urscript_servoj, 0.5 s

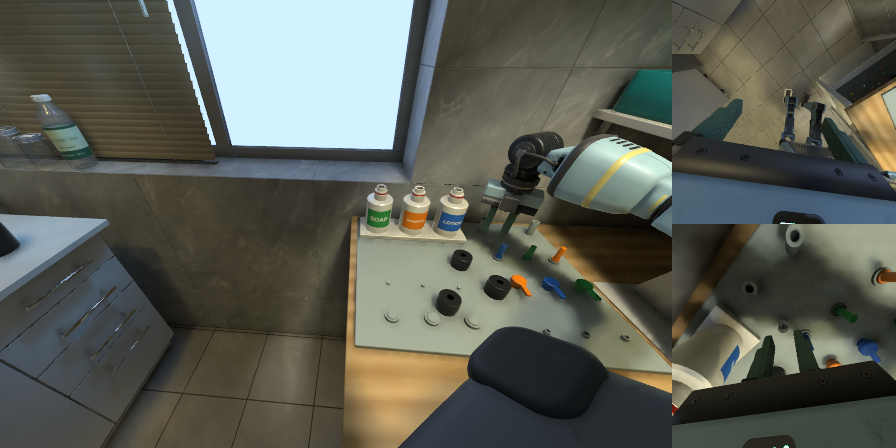R joints 146 92 -111 82 -91 93 -121, 395 -663 77, 0 0 -100, -93 -37 0, 28. L joints 15 136 53 112 141 -95 53, 362 236 351, 0 0 -100, 0 -100 0, 110. Torso joints 340. Base. Head -33 36. Camera 209 -47 455, 68 -44 -59, -54 -84 0
servoj([2.5518, 1.5996, -1.9428, 1.4383, -1.5877, 1.6228, -2.1110]) # right
rq_move(191) # right
servoj([0.2664, 2.3657, 0.9321, 1.9629, 2.4603, -1.6512, 0.9283]) # left
rq_move(0) # left
set_torso([0.340])
set_base([0.000, 0.000, 0.0000])
set_head([-0.5743, 0.6366])

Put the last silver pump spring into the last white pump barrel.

servoj([2.4783, 1.5883, -1.9814, 1.4173, -1.5661, 1.5139, -2.1216]) # right
set_base([0.000, 0.000, -0.0002])
